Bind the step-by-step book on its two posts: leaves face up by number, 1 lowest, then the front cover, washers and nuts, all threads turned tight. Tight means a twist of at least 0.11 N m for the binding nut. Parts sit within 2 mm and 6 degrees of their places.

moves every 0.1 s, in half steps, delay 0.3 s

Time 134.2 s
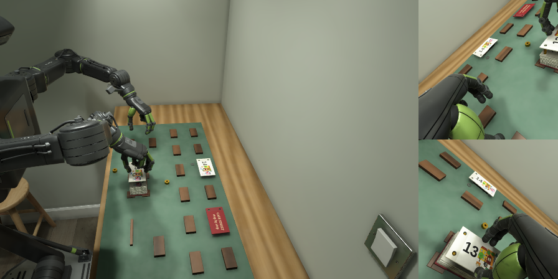C533 R446672461501600501598499517042t514519624i524574625m506576625r489543556l478542551e436597385 L434670523494598480404499527059t515491624i524416625m506416625r490460566l479461560e348619576

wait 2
R500500498
R500504498
R498504498
hold
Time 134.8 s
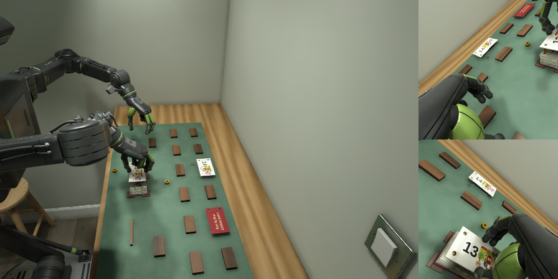C533 R446672461501600501598499517042t514519624i524574625m506576625r489543556l478542551e436597385 L434670523494598480404499527059t515491624i524416625m506416625r490460566l479461560e348619576

hold
R499500496
R499502496
hold
hold
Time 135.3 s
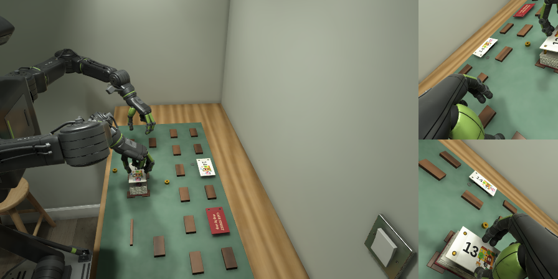C533 R446673461501600501598499517042t514519624i524574625m506576625r489543556l478542551e436598385 L434670523494598480404499527059t515491624i524416625m506416625r490460566l479461560e348619576

R498498498
hold
R498500498
R500508498
R500516498
R498518498
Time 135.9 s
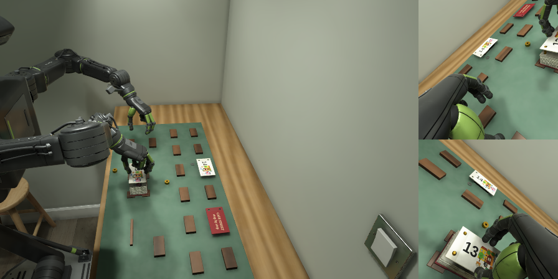C533 R446673461501600501598499517042t514519624i524574625m506576625r489543556l478542551e436598385 L434670523494598480404499527059t515491624i524416625m506416625r490460566l479461560e348619576

R498516498
R498510498
hold
hold
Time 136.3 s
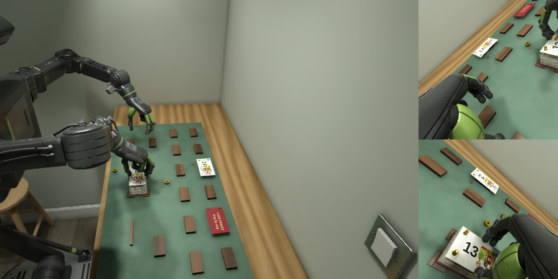C533 R446677461501600501598499517042t514519624i524574625m506576625r489543556l478542551e437601386 L434670523494598480404499527059t515491624i524416625m506416625r490460566l479461560e348619576

L514500489502498500500
R499494496t501508499i499498500m500496499r500500502l500499501 L534502478504494499500
R502482491t501498500i500505500m500503500r500499503l500499503e495480495 L558504465504488501500
R504470481t501491500i500510500m500507500r501498508l501497506e493476479 L574506455506486501500
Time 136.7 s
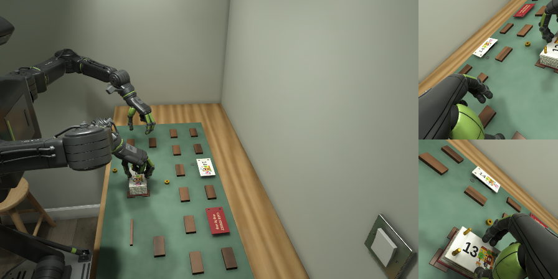C533 R446678461501600501599499517042t514519624i524574625m506576625r489543556l478542551e437601386 L435670523494598480404499527059t515491624i524416625m506416625r490460566l479461560e349619576

R509470457507492503500t500489500m500508500r500499505l501498507e490486435 L585508448508484498500
R514476435511482506500t500492500m500505500e482496389 L587508448508482498500
R516478416516478507500r500500502e465502362 L586506446508482498500
R518478406516478507500r500499503e449508352 L588506446510484498500
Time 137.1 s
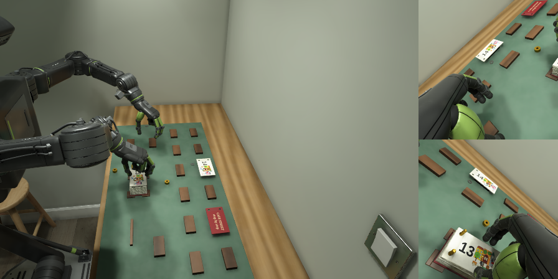C533 R446674458501600502598499518052t515514624i524581625m506581625r490541562l478539556e436598379 L449672515495598484402498519059t515491624i524416625m506416625r490460566l479461560e368620571

R520478403516478507500r500500502e433516357 L589508448510484498500
R522480405516478509500r500500502e420514370 L587508450508482498500
R522480405516476509500r500500501 L587508450508482498500
R522478405516476507500 L589508449508482498500e576500409
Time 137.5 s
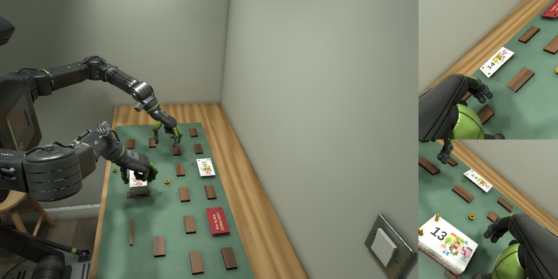C533 R451669440495599512594501534060t515509624i524584625m506584625r490540565l478539559e425600348 L469674504497599489400497506059t515491624i524416625m506416625r490460566l479461560e389620558

R521478411515478505500 L589508449508484498500
R519480420513482505500 L588508452510484498500
R513486438509484504500 L579512458508484498500
R507490459507488503500 L564514467506486499500
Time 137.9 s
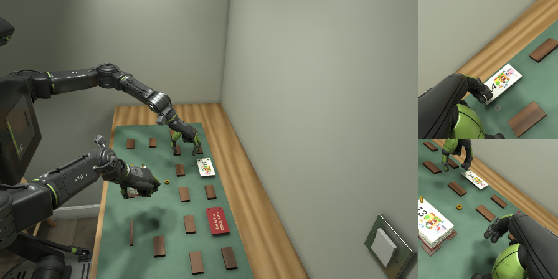C533 R456665419486596523587500550060t515509624i524584625m506584625r490540566l479539559e406604327 L489677493498600494400498492059t515491624i524416625m506416625r490460566l479461560e406621538

R502492483 L539522481503492497500
R498496498 L517528492
L505518503
hold
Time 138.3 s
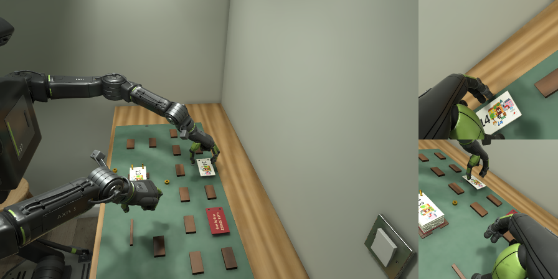C533 R459662407481594529581498558060t515509624i524584625m506584625r490540566l479539559e399609321 L505680483498600500402498482059t515490624i524416625m506416625r490460566l479461560e415624517

hold
hold
hold
hold
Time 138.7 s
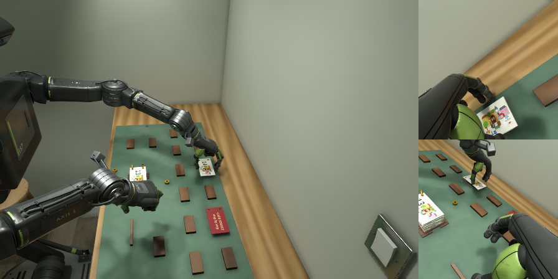C533 R458662407481594529581499558060t515509624i524584625m506584625r490540566l479539559e399609321 L507683483499600500402499481059t515490624i524416625m506416625r490460566l479461560e415625515

R497498503 L497498505
R497498505 L497496507
L497496505
hold
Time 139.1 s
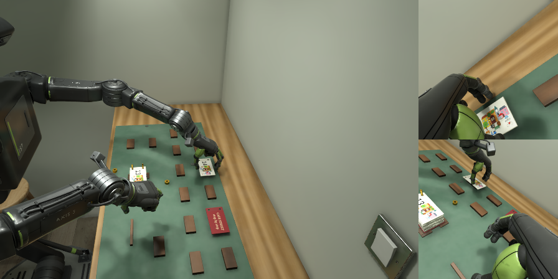C533 R458662407481594529581499558060t515509624i524584625m506584625r490540566l479539559e399609321 L507684483500600500402500481059t515490624i524416625m506416625r490460566l479461560e415626516

hold
L496504501
L496512501
L498516500
L498512502500498500500
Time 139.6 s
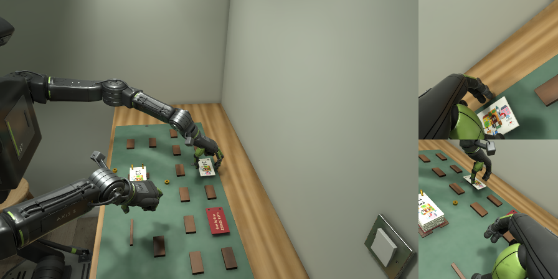C533 R458662407481594529581499558060t515509624i524584625m506584625r490540566l479539559e399608321 L507684484500600500402500481059t515490624i524416625m506416625r490460566l479461560e415626516

hold
L496500501
hold
hold
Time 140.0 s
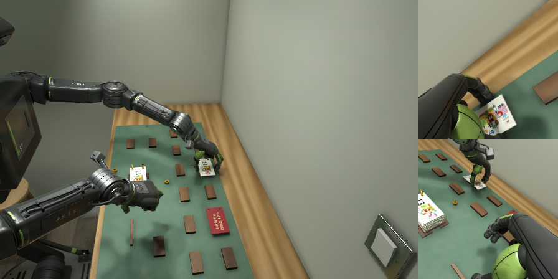C533 R458662407481594529581499558060t515509624i524584625m506584625r490540566l479539559e399608321 L507687484499600500402499481059t515490624i524416625m506416625r490460566l479461560e415627515

Lt500493500i500506500m500506500
Lt500487500i500512500m500512500
Li500512500m500512500
Lt500497500i499500500m500500499r500500499
Lt501493499i499501500m500503499r500500497l500500498
Lt501492499i500502500
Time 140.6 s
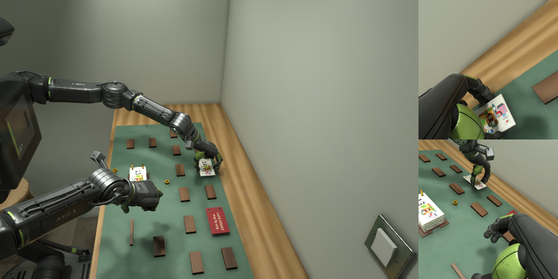C533 R458662407481594529581499558060t515509624i524584625m506584625r490540566l479539559e399608321 L507687484500600500402500481045t515483624i524424625m506423625r490460566l479461560e415627515

Lt501490498i500504499m500506499r500500497l501500497
Lt501489498i500505499r500500497
L498498500t501488498m500507499r500500497l501499498
L496480501t501486498r500500497l500500498
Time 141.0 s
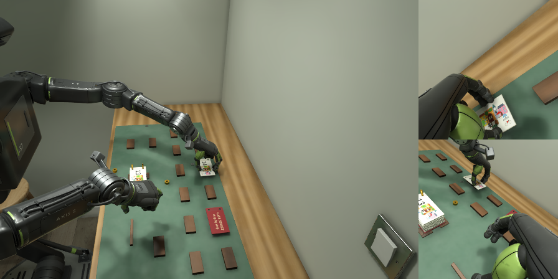C533 R458662407481594529581499558060t515509624i524584625m506584625r490540566l479539559e399608321 L507686484500600500402500481041t515481624i523426625m506423625r490460564l479461558e415627515

L494456499t501485497i499506499m500508498r500500497l500500498e501472506
L480434494
L462426486t502485497r500499498l500499498
L437446473
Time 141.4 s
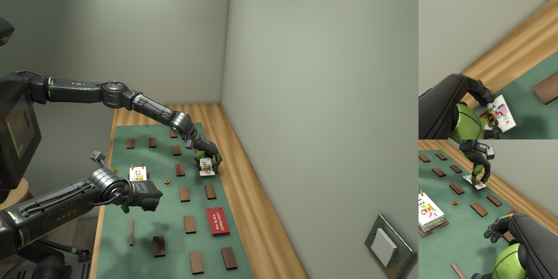C533 R458662407481594528581499558060t515509624i524584625m506584625r490540566l479539559e400608321 L507684483499600500402499481041t514481624i524426625m507423626r490460560l479460555e415624516

L414466462
Re502502502 L400486457500498500500r500499498l500499498e485480536
L398494457e491484525
L400498455500498502500e491490516
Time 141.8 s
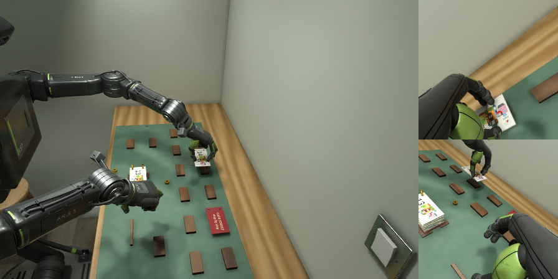C533 R458662407481594529581499558060t515509624i524584625m506584625r490540566l479539559e399608321 L496672479500600500402500481037t515479624i523431624m507421626r490459558l479460553e413617526

Re502502502 L400500455r499498499l500499499e495494505
L396504456e500500500
L400494455500498500500e504494491
L402502456e507496484
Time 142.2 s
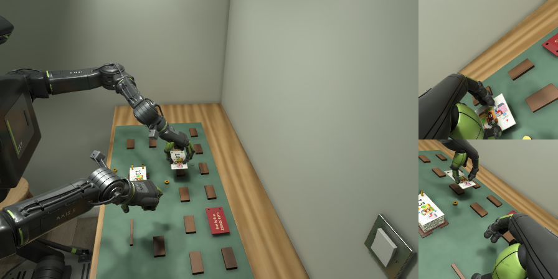C533 R458663407481594528581499558060t515509624i524584625m506584625r490540566l479539559e399609321 L474671469501600501402501479037t515478624i523432624m507421626r490459556l478459551e410615530

L411500460
L434504470
L459508482
L480510492
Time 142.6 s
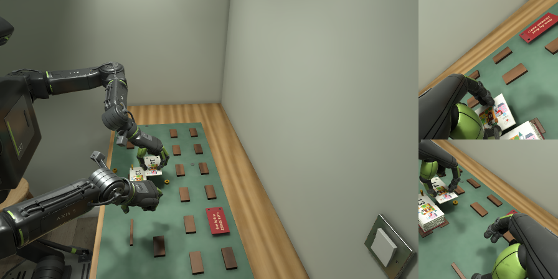C533 R458663407481594528581499558060t515509624i524584625m506584625r490540566l479539559e399609321 L451671458501600501402501478037t515478624i523432624m507421626r490457556l478458551e411614528

hold
L498498500
hold
hold
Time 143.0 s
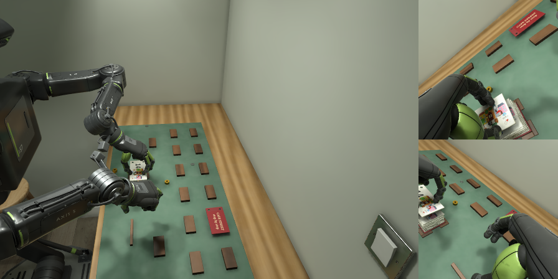C533 R458662407481594529581499558060t515509624i524584625m506584625r490540566l479539559e400609322 L445672456500600501402501478037t515478624i523432624m507421626r490457556l478458551e412615526

hold
hold
L498498500
hold
L498498500
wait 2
L494500501499500496500
L490502502498502492500
L491500504
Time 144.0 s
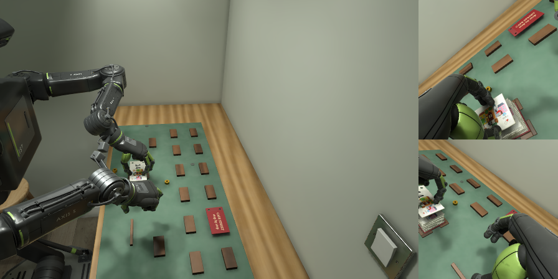C533 R458662407481594529581499558060t515509624i524584625m506584625r490540566l479539559e399609322 L446672455500600501402500478037t515478624i523432624m507421626r490457556l478458551e412615526

hold
L498500502
L500502500
L498504500
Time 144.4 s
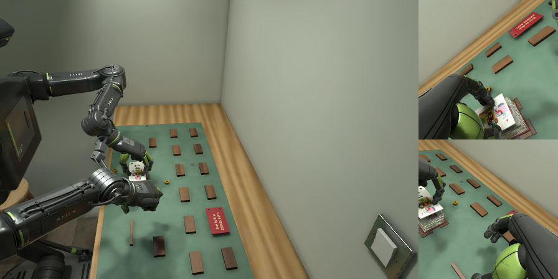C533 R458662407481594529581499558060t515509624i524584625m506584625r490540566l479539559e400609322 L444673456504600500402503479037t515478624i523432624m507421626r490457556l478458551e412616527

L496504501
L497502503
hold
hold
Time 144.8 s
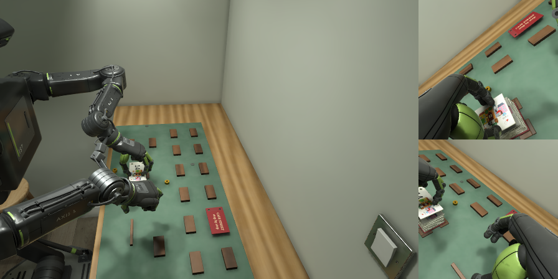C533 R458662407481594529581499558060t515509624i524584625m506584625r490540566l479539559e400609322 L445673456503600500402503479037t515478624i523432624m507421626r490457556l478458551e412616527

hold
L498506500
L498514500
L498516502
L498514502
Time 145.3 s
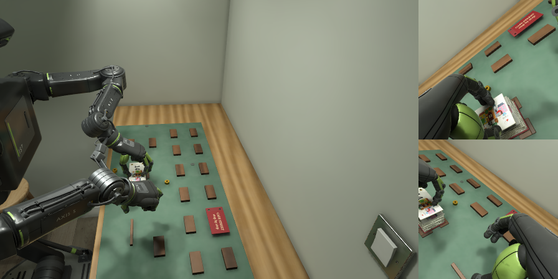C533 R458662407481594529581499558060t515509624i524584625m506584625r490540566l479539559e400609322 L445674456503600500402503479037t515478624i523432624m507421626r490457556l478458551e412617527

hold
hold
hold
R516502507496504499500 Lt501490498i500499500m499509498r500500501l500501501
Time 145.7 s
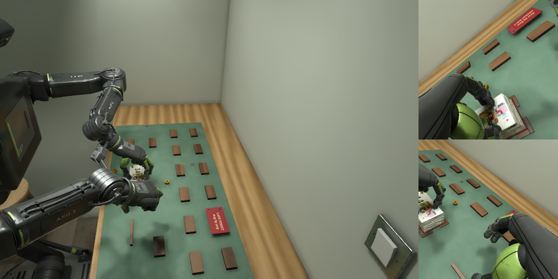C533 R458662407481594529581499558060t515509624i524584625m506584625r490540566l479539559e400609322 L445678456503600500402503479037t515478624i523432624m507421626r490457556l478458551e412619526

R539508512493508497500 L497496503t501499500i501493501m499504499r500501504l501502503
R563516517489514496500 L497482507t500509500i501487501m500497499r500502508l501502506
R582520521486518493500 L497466513t500512500i501486501m500495499r500501506l501502507
R593522524484520493500e568476565 L494462536496506501500t500512500m500494500
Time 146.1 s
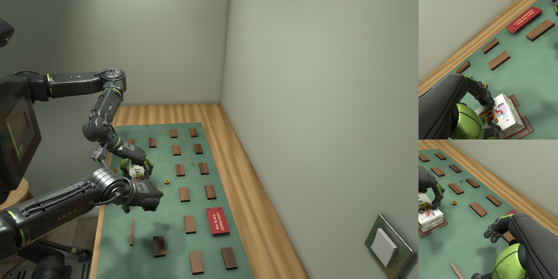C533 R461663408482595527582499557060t515509624i524584625m506584625r490540566l479539559e403608324 L444678456503600500402503479037t515478624i523431624m506421626r490457556l478458551e412619527

R598522525484522491500e568476575 L489466562494514501500t500506500r500500502e461478580
R598520525484522491500e564484578 L484482585492518502500r500500502l500500502e435488603
R597522523484522491500e562494585 L483492598490520502500e416500613
R599524523484524491500 L484498604490520502500r500501501e401506608
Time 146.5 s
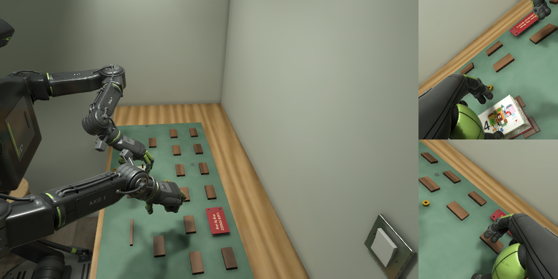C533 R481668412489597519589502545060t515509624i524584625m506584625r490540566l479539559e418603338 L444671461503600498402503482058t515490624i524416625m506416625r490459563l479461558e407615537

R599524523484524491500 L484498604492522502500r500501501e391508598
R584522520484520491500 L484498602492522502500e382508588
R569522515486518491500 L484498602490520502500e382506569
R543528509 L482500602492520502500e387506552
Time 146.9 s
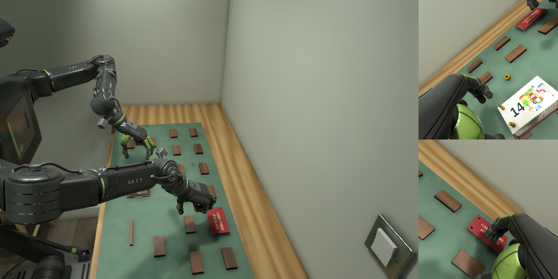C533 R503674417496600509596502529060t515509624i524584625m506584625r490540566l479539559e430603357 L441670482500600492400500497060t515491624i524416625m506416625r490459565l478461560e386615560

R521530503497504497500 L484498602492522502500e390502541
R508520498 L484496596492520502500
L487496587494518499500
L489498570494516501500
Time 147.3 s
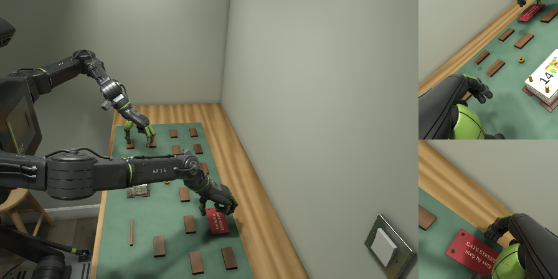C533 R516680419500600501598500519060t515509624i524584625m506584625r490540566l479539559e435608369 L437670504497599485401499514060t515491624i524416625m506416625r490460566l478461560e360616573

L492498547496510501500
L497498521500506500500
R497498497
hold
